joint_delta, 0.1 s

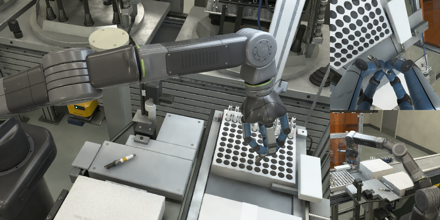R joints -83 -57 -124 52 114 -79 -72, 141 -690 962, -21 -34 -91, -92 -25 31, 8, tips 0 -12 146, 11 0 145, -1 12 145, -13 1 146. Camera -413 -591 1568, 69 20 -69, 28 -96 1

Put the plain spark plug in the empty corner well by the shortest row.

R450464483475355558562492t500511494i485502492m503486492r516496491
